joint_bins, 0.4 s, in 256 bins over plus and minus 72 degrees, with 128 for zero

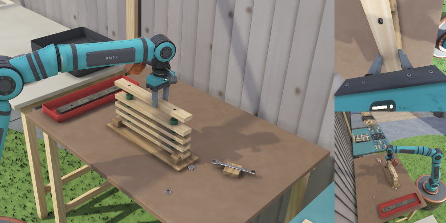R joints 36 13 78 0 89 -113, 654 -429 216, 0 0 -100, -98 22 0, 43. Camera -587 -1222 1052, 73 45 -51, 54 -84 3

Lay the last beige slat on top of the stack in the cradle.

128 128 132 128 125 128 81
